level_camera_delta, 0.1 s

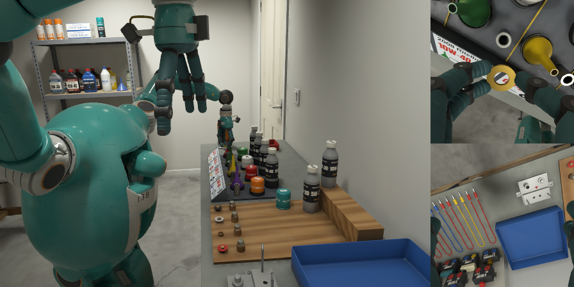R -53 80 431, 0 100 0, 22 0 98, 126, tips 0 -75 146, 12 74 147, -12 74 147. L 36 422 1356, -2 100 3, 51 4 -86, 23, tips 0 21 145, 12 -19 146, -12 -19 146. Base. Camera 572, -1 29 96, 100 4 0

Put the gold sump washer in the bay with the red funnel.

R500500500 L504492555500491500485t500494498i500504499m500504499 B500500500
